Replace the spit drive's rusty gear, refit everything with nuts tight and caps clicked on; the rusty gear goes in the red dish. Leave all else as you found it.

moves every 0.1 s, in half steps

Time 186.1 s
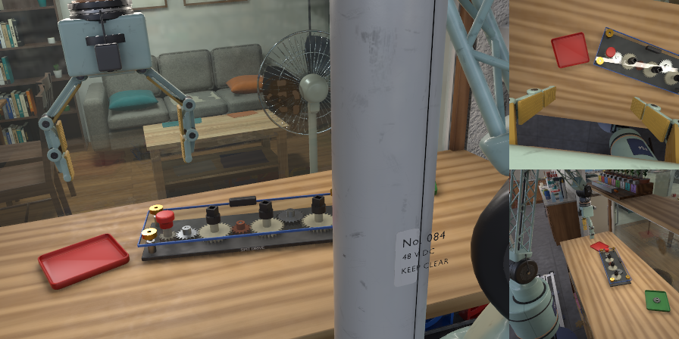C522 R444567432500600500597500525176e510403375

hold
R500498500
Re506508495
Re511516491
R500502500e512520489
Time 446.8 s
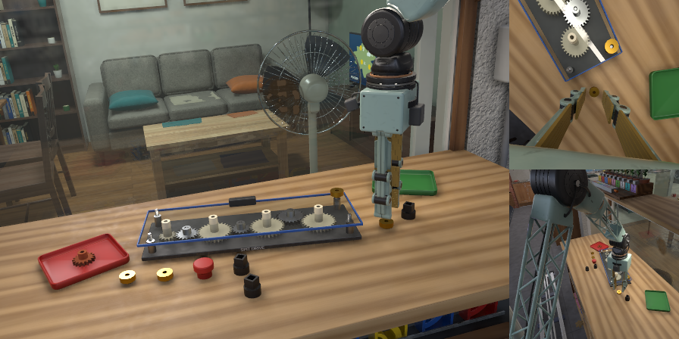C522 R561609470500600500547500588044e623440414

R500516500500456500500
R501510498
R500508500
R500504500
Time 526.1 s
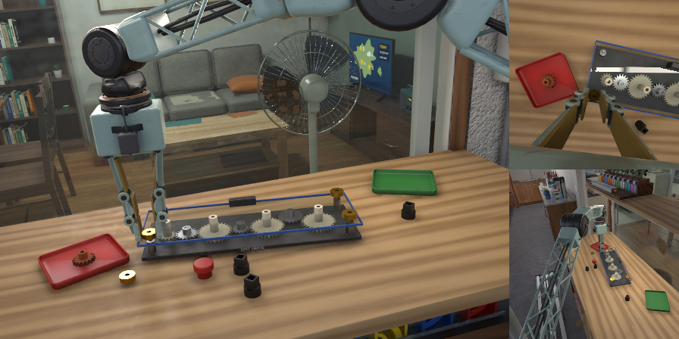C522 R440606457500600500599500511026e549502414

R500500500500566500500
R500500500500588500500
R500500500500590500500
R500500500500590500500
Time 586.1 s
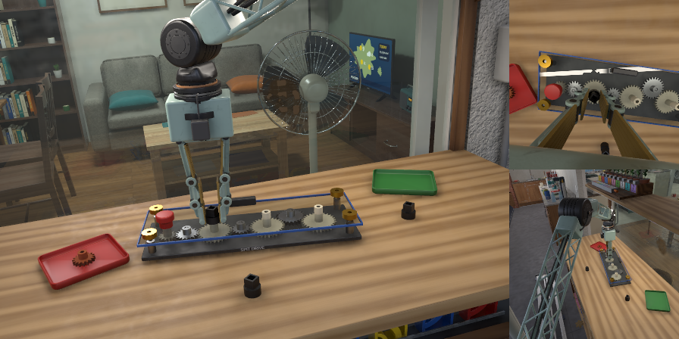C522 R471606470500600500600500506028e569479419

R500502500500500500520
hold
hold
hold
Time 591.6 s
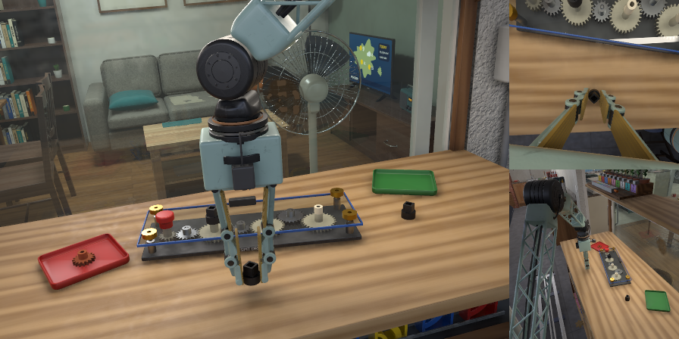C522 R491609423500600500600500506028e583456393

R513440572
R516462593
R518484605
R517500609
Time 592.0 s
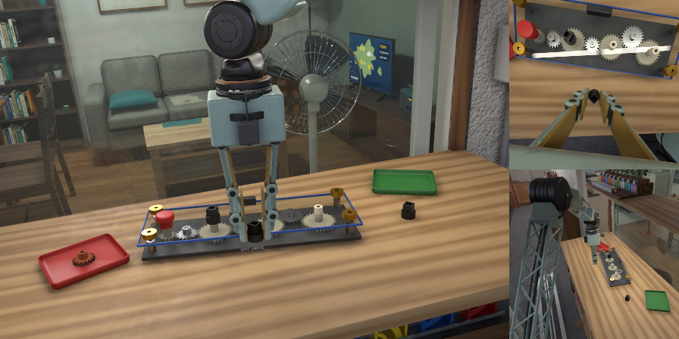C522 R493600440500600499600500506028e587455402

R520502609
R519502606
R518504600
R515502583
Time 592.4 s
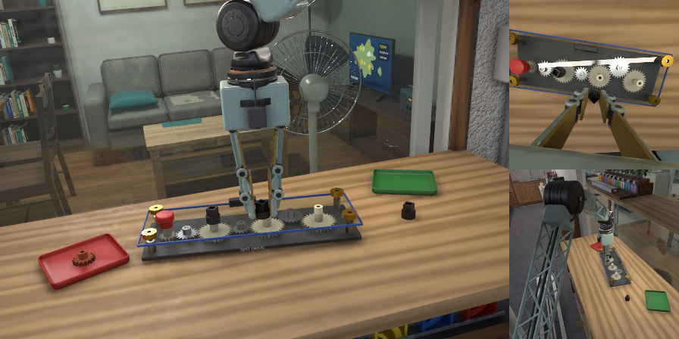C522 R497600463500600498600500506028e588459413

R510502563
R506504533
R500508510
R499506497
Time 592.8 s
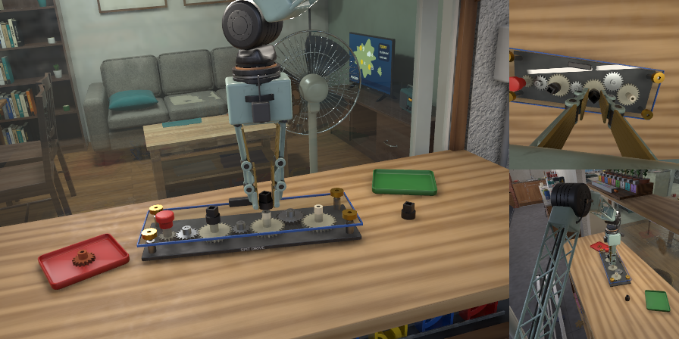C522 R499601471500600499600500506028e588461418

R499504497
R500502500
hold
hold
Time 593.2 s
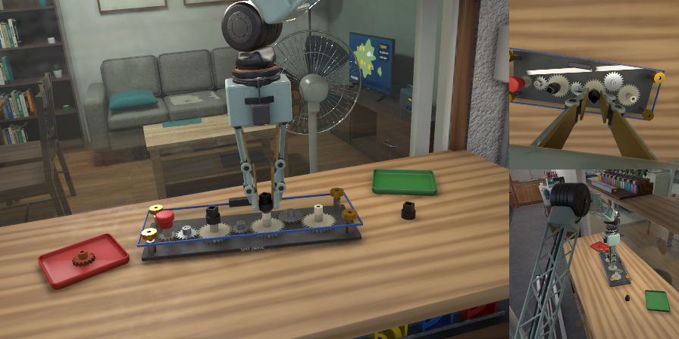C522 R499602471500600500600500506028e588461418

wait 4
R501502498
R499506497
R498510499
R500514500
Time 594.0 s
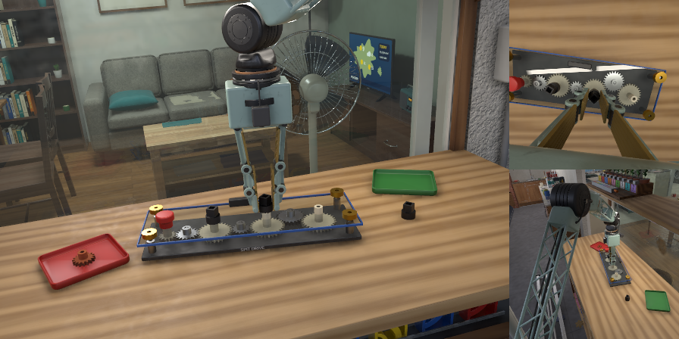C522 R499603471500600500600500506028e587461418

R500514500
R500510500
hold
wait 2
R500512500
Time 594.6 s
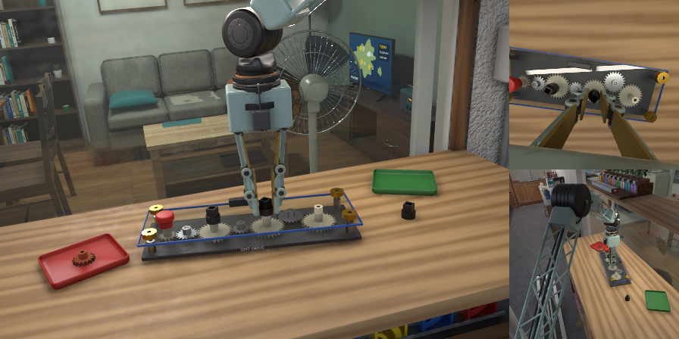C522 R499604471500600500600500506028e587462418

R500520500
R500524500
R500526500
R500530500
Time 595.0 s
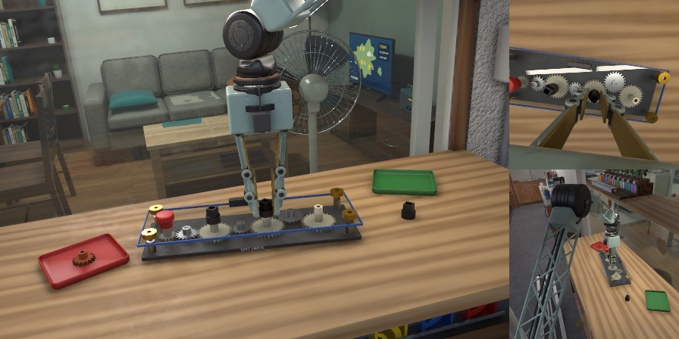C522 R499605471500600500600500506028e587462418

R500532500
hold
hold
R500516500
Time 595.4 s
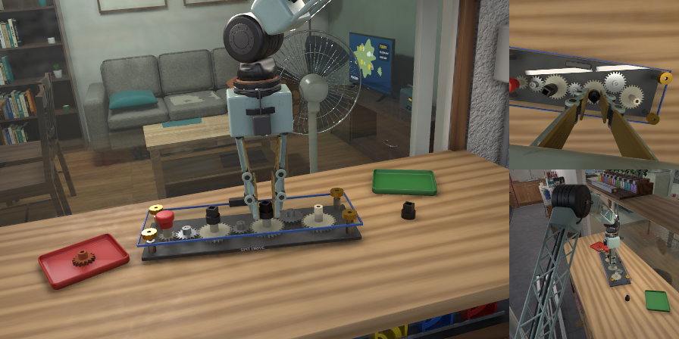C522 R499606471500600500600500506028e586463418

R500512500
R500506500
R500502500
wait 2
R500502500500500500519
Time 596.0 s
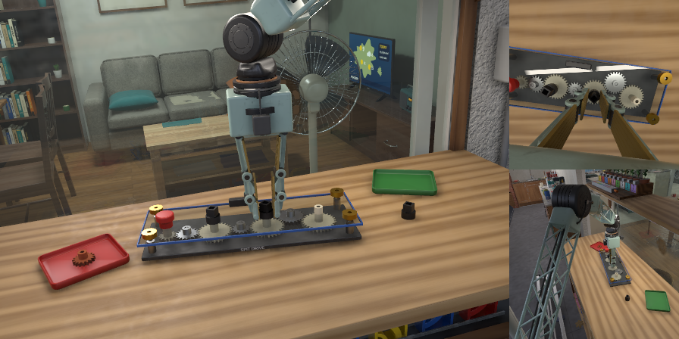C522 R499606471500600500600500506028e586463418

hold
hold
R500500500
hold
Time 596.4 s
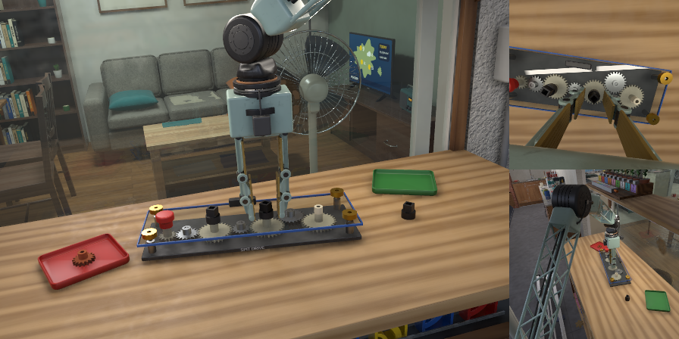C522 R499607471500600500600500506048e586463418

hold
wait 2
R500486500
R500470500
R500456500
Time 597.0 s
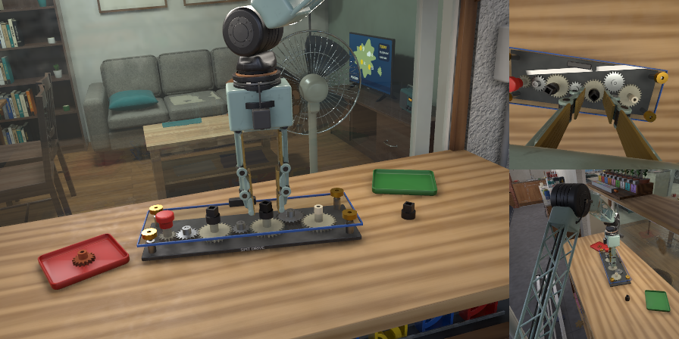C522 R499602471500600500600500506047e587462418

R504454501
R530462502
R560472505
R588484510
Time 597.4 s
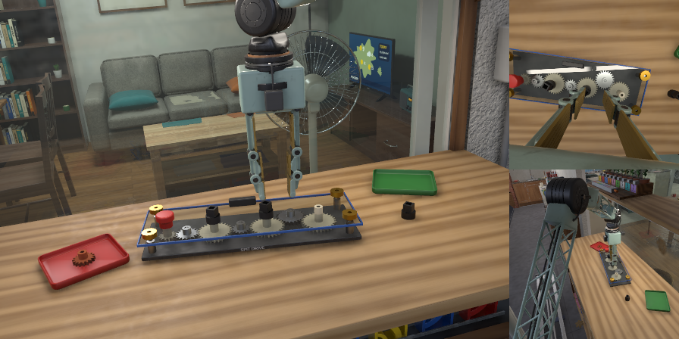C522 R507595472500600500600500506047e594456416

R603492513
R612498514
R613498512
R611500511
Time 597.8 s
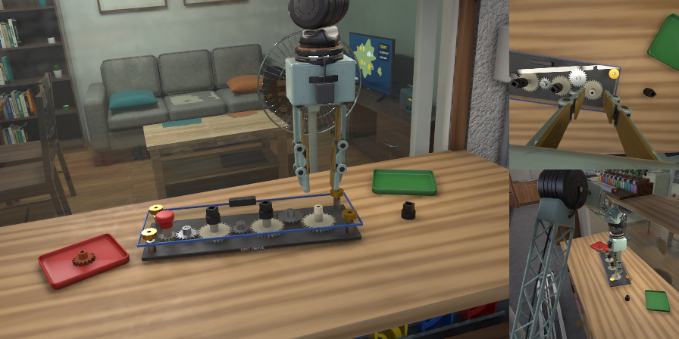C522 R530595475498600500600502506047e609447415

R611500511
R612500514
R612500514
R613500512
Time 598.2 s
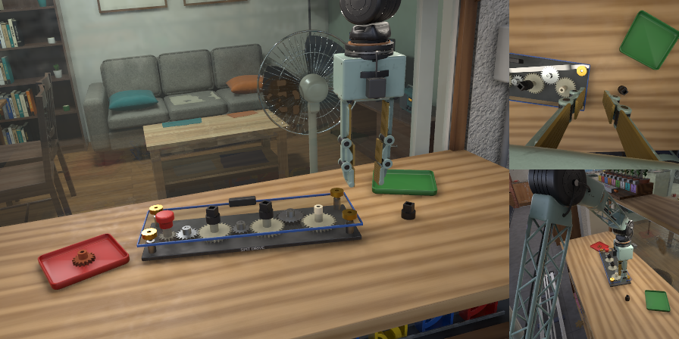C522 R554595477498600500600502506047e623440413

R610504513
R601520512
R587538511
R556552507
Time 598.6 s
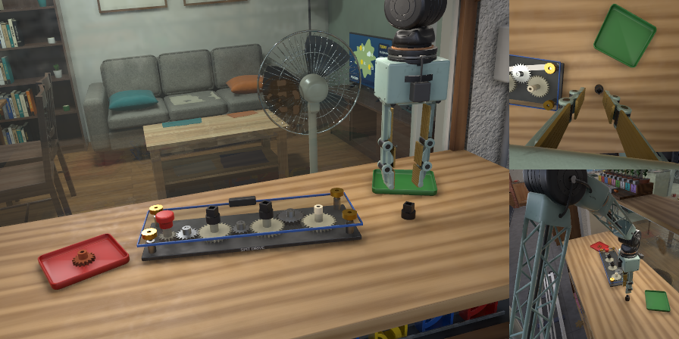C522 R574600480498600500600502506047e633436414

R528554502
R506540502
R502520501
R500508500
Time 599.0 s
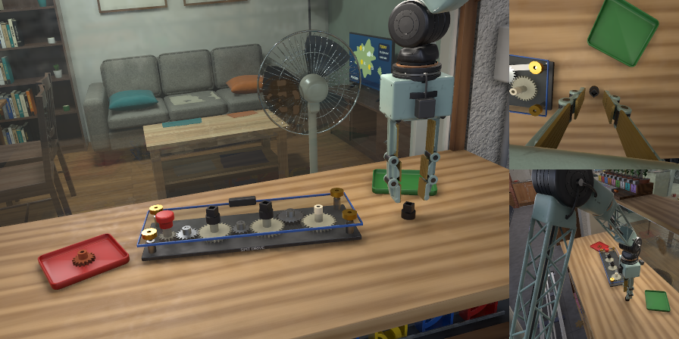C522 R576607480500600500600500506047e631438418

hold
hold
hold
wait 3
R500516500
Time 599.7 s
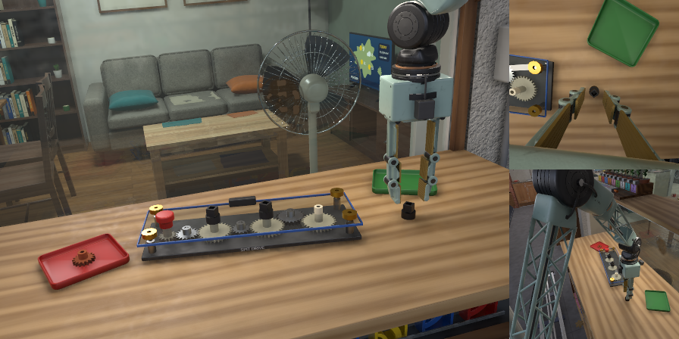C522 R576607480500600500600500506047e631439418

R500532500
R499540502
R502532501
R502524501
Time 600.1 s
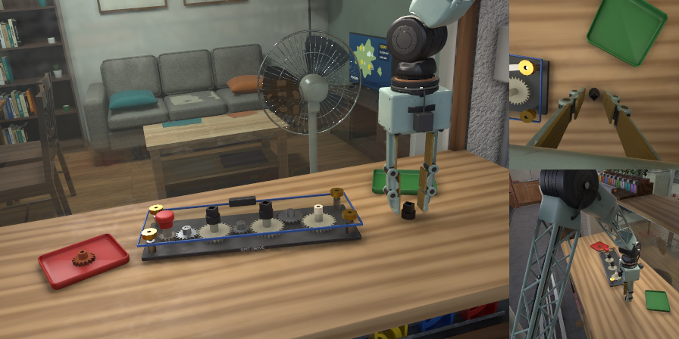C522 R576614480500600500600500506047e627441421

R500518500
R498510499
R500506500
hold
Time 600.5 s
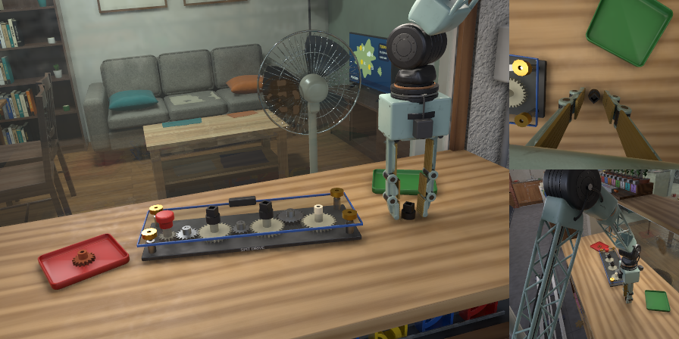C522 R576617480500600500600500506047e626442423

R500502500500500500460
R500500500500500500460
R500500500500500500460
R500500500500500500461
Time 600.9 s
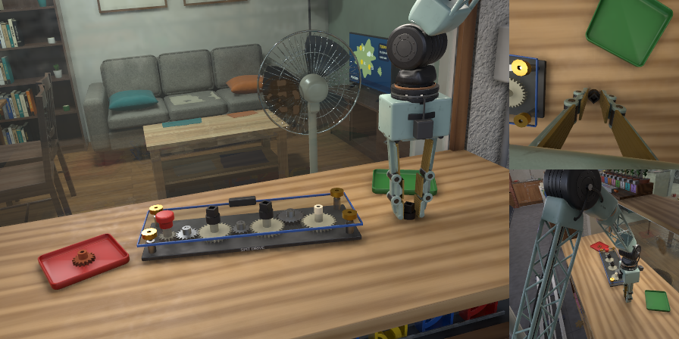C522 R576617480500600500600500506029e626442423

hold
hold
hold
hold
R500494500
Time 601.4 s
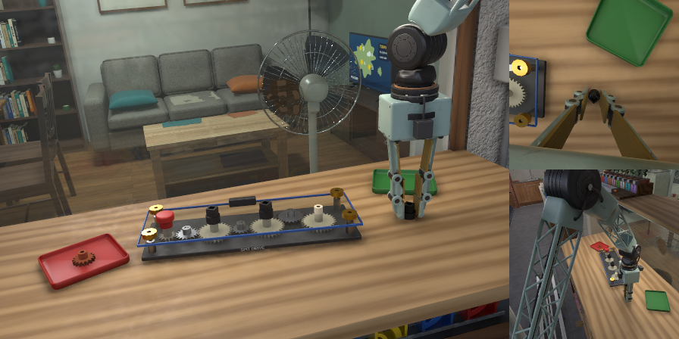C522 R576617480500600500600500506028e626442423

R500484500
R496458499
R487434498
R463424494
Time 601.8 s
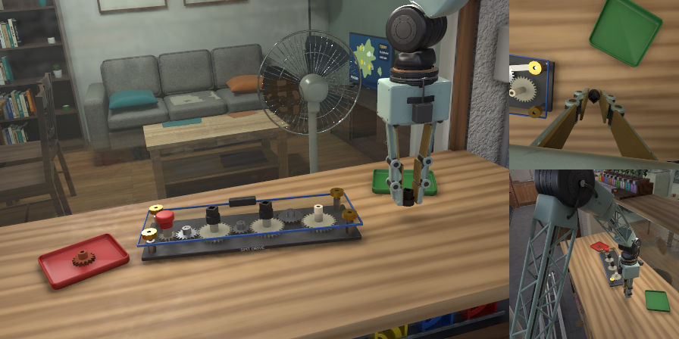C522 R574607480500600501600500506028e629439418

R435434492
R409460488
R394486485
R387502485
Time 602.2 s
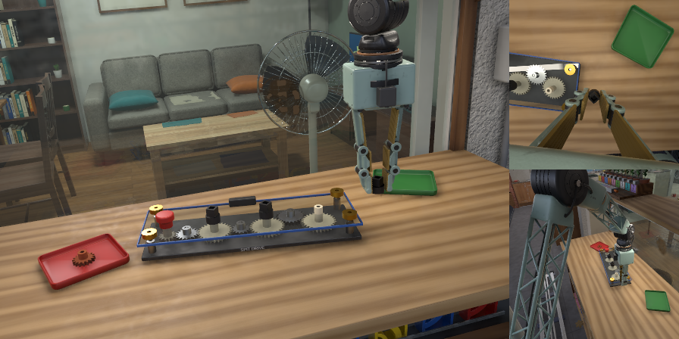C522 R555599477502600500600498506028e623440415

R388504483
R389502484
R395504486
R413506489
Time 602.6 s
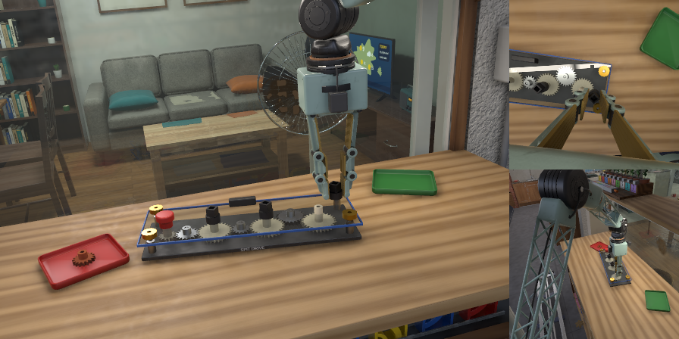C522 R533599474502600500600498506028e610446415

R435508492
R465508495
R487510498
hold
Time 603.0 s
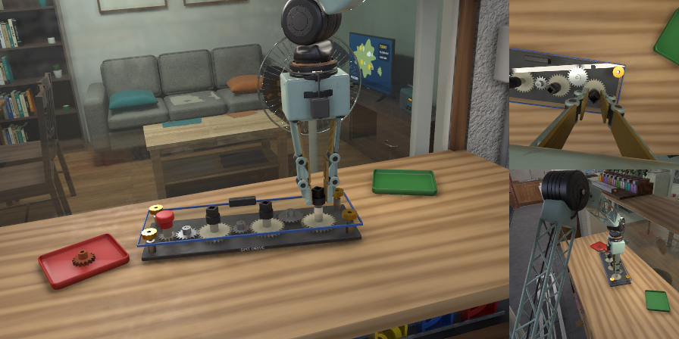C522 R526601473501600500600499506028e605450416

R502504501
R500502500
hold
hold
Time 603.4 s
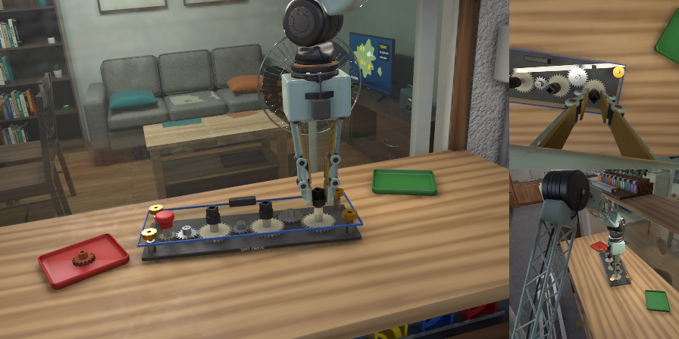C522 R526602473500600500600500506028e605449416

hold
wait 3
R500504500
R500506500
R500510500
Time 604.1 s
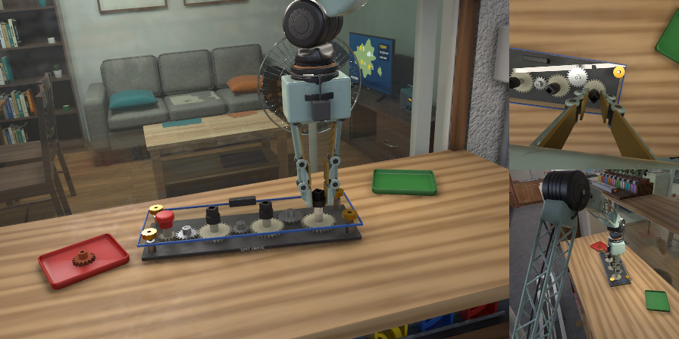C522 R526602473500600500600500506028e604450416

R500512500
R500514500
R500510500
R500506500
R500506500
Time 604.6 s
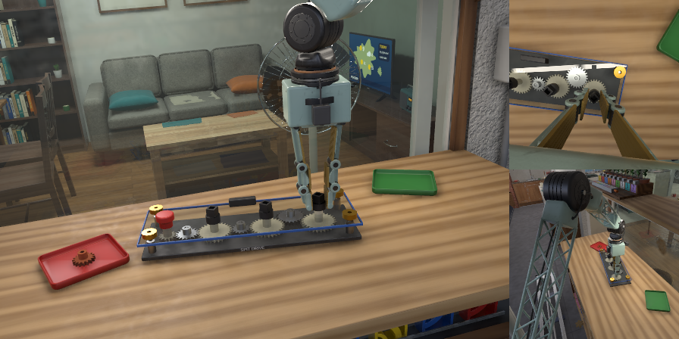C522 R526604473500600500600500506028e604450417

hold
hold
R500512500
R500520500
R500522500
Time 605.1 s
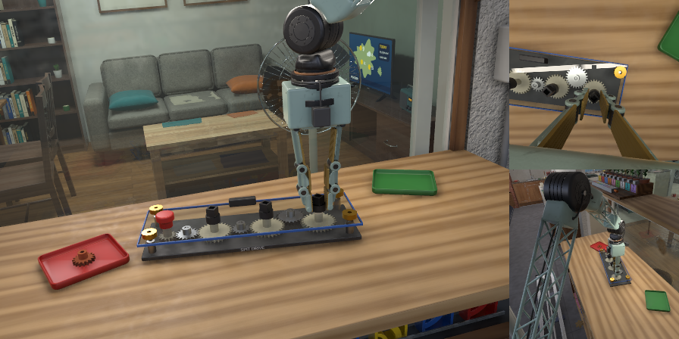C522 R526605473500600500600500506028e603451417

R500524500
R500526500
R501524498
hold
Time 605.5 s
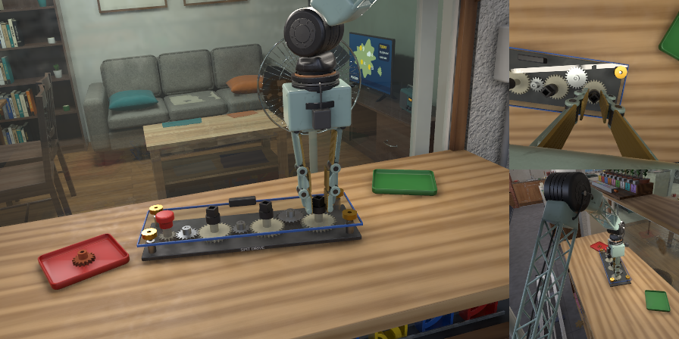C522 R526606473500600501600500506028e603451417

hold
R500520500
R500514500
R500510500
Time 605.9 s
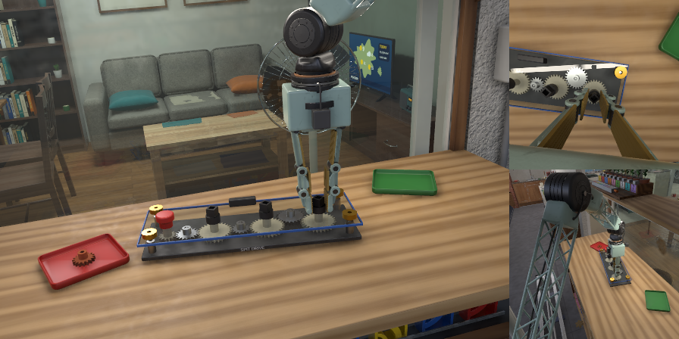C522 R526606473500600500600500506028e603451417

R501504498
hold
hold
R500504500500500500519
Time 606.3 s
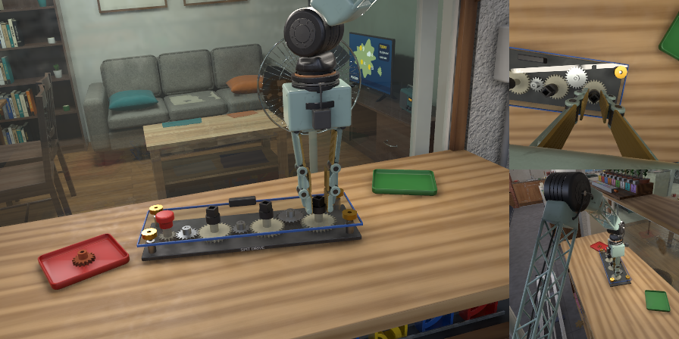C522 R526606473500600500600500506028e603451417

hold
hold
hold
hold
hold
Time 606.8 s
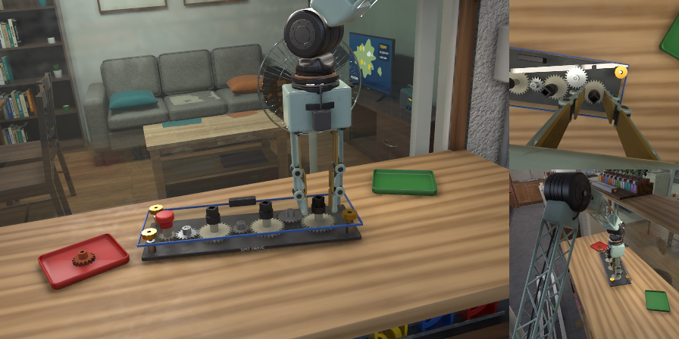C522 R526607473500600500600500506048e603451417

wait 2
R500488500
R500476500
R500464500
R500458500
